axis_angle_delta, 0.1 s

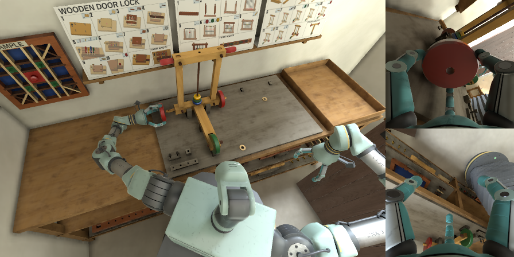R 425 -319 990, 1 0 -100, -71 70 0, 118, tips 0 -67 147, 58 33 147, -58 33 147. L 510 475 885, 63 -78 1, -1 1 100, 103, tips 0 61 147, 51 -30 147, -51 -29 147. Base. Camera -96 54 1780, 53 19 -83, 36 -93 2

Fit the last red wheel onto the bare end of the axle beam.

right position: 0.0 0.0 0.0; gripper: 11.8; thumb: 0.0 0.0 0.0; index: 0.1 0.0 0.0; middle: 0.0 0.1 0.0
left position: 0.2 -0.2 -0.1; gripper: 8.9; thumb: 0.0 -1.6 0.0; index: -2.3 1.4 -0.2; middle: 2.4 1.2 -0.2
base: 0.0 0.0 0.0
